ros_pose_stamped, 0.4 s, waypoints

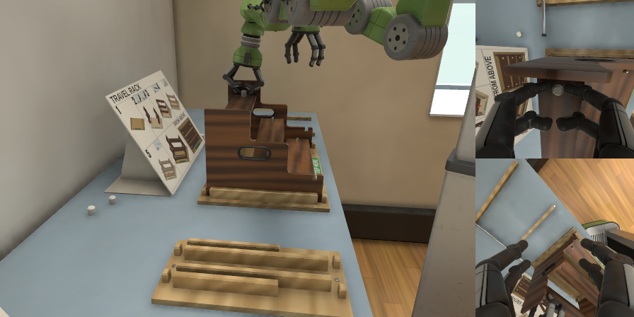R 486 -432 296, 0 0 -100, -98 21 0, 82, tips 18 -49 146, 18 49 147, -18 49 147, -18 -49 147. L 581 -200 208, 14 8 -99, -85 -49 -17, 19, tips 18 19 136, 18 -16 142, -18 -11 109, -18 11 108. Base. Camera -117 735 458, 56 -74 -38, -79 -61 0
right_pose: {position: {x: 0.4856, y: -0.4318, z: 0.2956}, orientation: {x: -0.628, y: 0.778, z: 0.000, w: 0.000}}
right_gripper: {position: 0.0820}
right_thumb: {thumb_x: 0.0184, thumb_y: -0.0493, thumb_z: 0.1463}
right_index: {index_x: 0.0184, index_y: 0.0487, index_z: 0.1466}
right_middle: {middle_x: -0.0184, middle_y: 0.0486, middle_z: 0.1467}
right_ring: {ring_x: -0.0184, ring_y: -0.0494, ring_z: 0.1467}
left_pose: {position: {x: 0.5807, y: -0.2001, z: 0.2076}, orientation: {x: -0.863, y: 0.498, z: -0.042, w: 0.072}}
left_gripper: {position: 0.0193}
left_thumb: {thumb_x: 0.0185, thumb_y: 0.0195, thumb_z: 0.1358}
left_index: {index_x: 0.0184, index_y: -0.0158, index_z: 0.1418}
left_middle: {middle_x: -0.0184, middle_y: -0.0112, middle_z: 0.1085}
left_ring: {ring_x: -0.0184, ring_y: 0.0111, ring_z: 0.1083}
base: {forward: 0.0000, left: 0.0000, turn_left: 0.000}

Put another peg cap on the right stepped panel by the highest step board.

right_pose: {position: {x: 0.4858, y: -0.4318, z: 0.2954}, orientation: {x: -0.628, y: 0.778, z: 0.000, w: 0.000}}
right_gripper: {position: 0.0825}
right_thumb: {thumb_x: 0.0184, thumb_y: -0.0500, thumb_z: 0.1463}
right_index: {index_x: 0.0184, index_y: 0.0486, index_z: 0.1466}
right_middle: {middle_x: -0.0184, middle_y: 0.0485, middle_z: 0.1467}
right_ring: {ring_x: -0.0184, ring_y: -0.0502, ring_z: 0.1466}
left_pose: {position: {x: 0.5817, y: -0.1994, z: 0.2076}, orientation: {x: -0.864, y: 0.497, z: -0.042, w: 0.073}}
left_gripper: {position: 0.0277}
left_thumb: {thumb_x: 0.0185, thumb_y: 0.0213, thumb_z: 0.1349}
left_index: {index_x: 0.0184, index_y: -0.0213, index_z: 0.1428}
left_middle: {middle_x: -0.0184, middle_y: -0.0118, middle_z: 0.1081}
left_ring: {ring_x: -0.0184, ring_y: 0.0114, ring_z: 0.1087}
base: {forward: 0.0000, left: 0.0001, turn_left: 0.000}
